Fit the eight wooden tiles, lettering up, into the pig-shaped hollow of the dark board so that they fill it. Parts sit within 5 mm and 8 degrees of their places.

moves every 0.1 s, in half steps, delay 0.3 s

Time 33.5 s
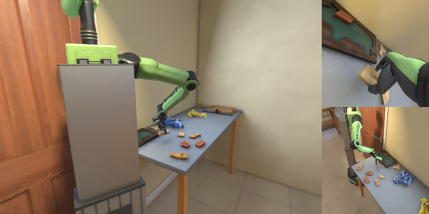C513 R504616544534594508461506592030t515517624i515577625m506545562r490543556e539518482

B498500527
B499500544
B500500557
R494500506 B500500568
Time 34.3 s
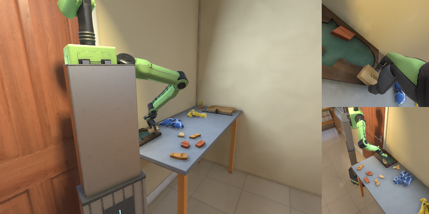C513 R476616558531594515443506582030t515517624i515577625m506545562r490543556e524518505

B500500548
B500500533
R503500499t503521496 B500500516
hold
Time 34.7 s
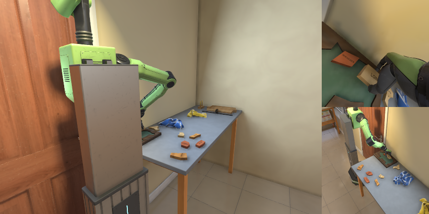C513 R452615564528594521429506570030t515517624i515577625m506545562r490543556e508518520

R503500499
hold
hold
Rt500521496
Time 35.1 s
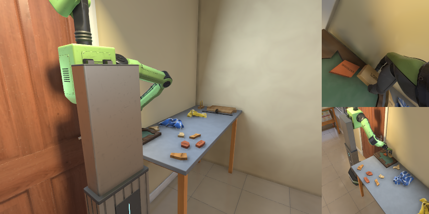C513 R448615564527594521427506568030t517517624i515577625m506545562r490543556e505518522

hold
hold
R502516501499494502500
R504530501501488504500
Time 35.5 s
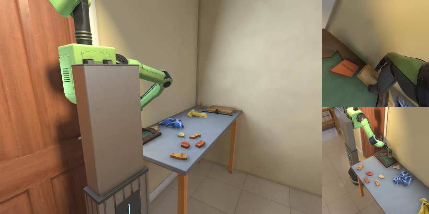C513 R449615564527594521427506568029t516517624i515577625m506545562r490543556e505518522

R503530499501490503500
R501520498501496503500
R498514499501498503500
R498512499
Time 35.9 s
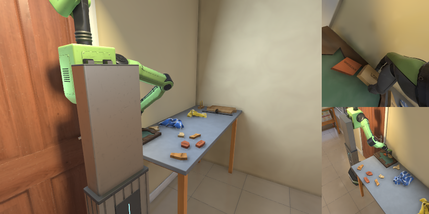C513 R449619565525594523424505565029t516517624i515577625m506545562r490543556e507522519

R498512499502500501500
R500510500
R500512500502500501500
R500512500
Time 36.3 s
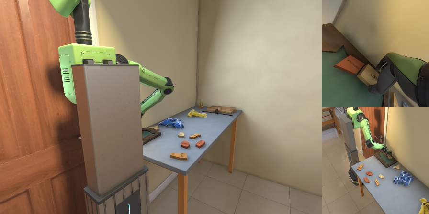C513 R449622564523594524423503564029t516517624i515577625m506545562r490543556e508528514

R496510499502500501500
R494504500
R492502499502500501500
R494502500
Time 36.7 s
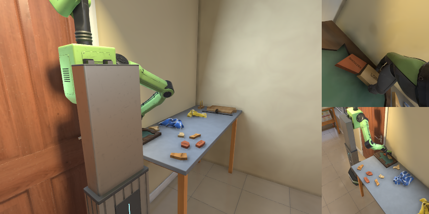C513 R449625564523594525423502564029t516517624i515577625m506545562r490543556e508532510

hold
R498500499
hold
hold
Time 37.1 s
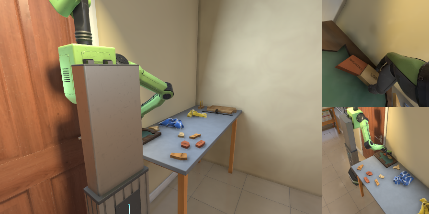C513 R448626564523594526423501564029t516517624i515577625m506545562r490543556e508535508

hold
R500498500t500516497i501485497
Rt500505499i500495499
R500496500t500499500i500501500
R500494500t500498500i500502500
R502490501t500497500i500503500
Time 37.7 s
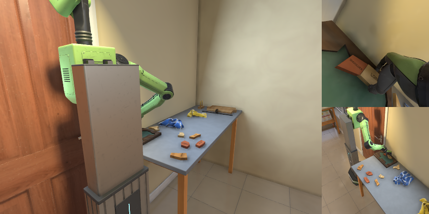C513 R448625564523594526423501564030t516516624i515577625m506545562r490543556e508535509

R501484503498500499500t500496500i500504500
R501476503t500495500i501505500m500499505r500498504
R500472500496500499500i500503500m500499506r500497506
R498474499496500499500t499498500m500500506r500498508
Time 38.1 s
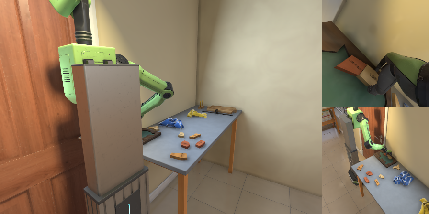C513 R448624565523594525423501564034t516514624i515580625m506545562r490543556e508532511

R497480497496500499500m500500506
Rm500500506r500500504
hold
hold
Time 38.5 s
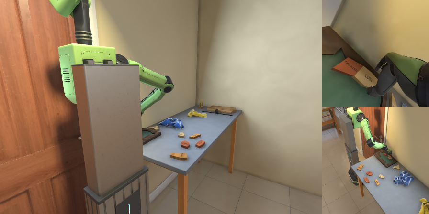C513 R448619565523594523423503564040t515509624i515584625m506544569r490540563e507523518

R526494522501514496500t500496500i500504500r500500501
R552488545503530492500t500488500i500513500
R567484569501538496500t500481499i500519499
R567482582501540503500
